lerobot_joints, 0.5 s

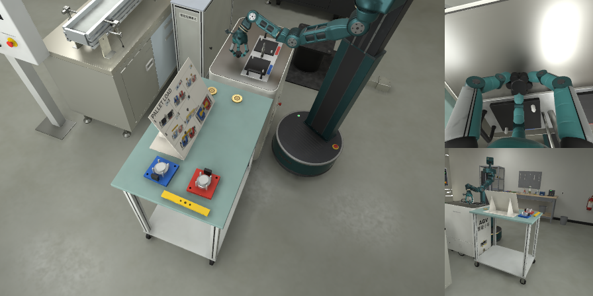R joints 64 50 59 32 -84 130, 391 -500 901, 0 0 -100, -99 17 0, 35, tips 0 -24 152, 22 13 151, -23 13 152. Torso joints 636. Base. Camera 1474 575 2128, -38 -40 -83, -77 63 5
{"j1.pos": 63.8, "j2.pos": 50.4, "j3.pos": 58.6, "j4.pos": 31.7, "j5.pos": -83.9, "j6.pos": 129.6, "grip.pos": 23, "thumb_x.pos": 0.0, "thumb_y.pos": -24.3, "thumb_z.pos": 151.8, "index_x.pos": 22.4, "index_y.pos": 12.9, "index_z.pos": 151.4, "middle_x.pos": -23.0, "middle_y.pos": 13.3, "middle_z.pos": 151.8, "t1.pos": 635.8, "forward.pos": 0.0, "left.pos": 0.0, "turn_left.pos": 0.0}

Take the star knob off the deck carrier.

{"j1.pos": 63.6, "j2.pos": 49.5, "j3.pos": 58.2, "j4.pos": 31.5, "j5.pos": -82.5, "j6.pos": 128.8, "grip.pos": 13, "thumb_x.pos": 0.0, "thumb_y.pos": -13.4, "thumb_z.pos": 147.8, "index_x.pos": 15.4, "index_y.pos": 3.9, "index_z.pos": 147.4, "middle_x.pos": -14.9, "middle_y.pos": 2.2, "middle_z.pos": 146.8, "t1.pos": 635.8, "forward.pos": 0.0, "left.pos": 0.0, "turn_left.pos": 0.0}
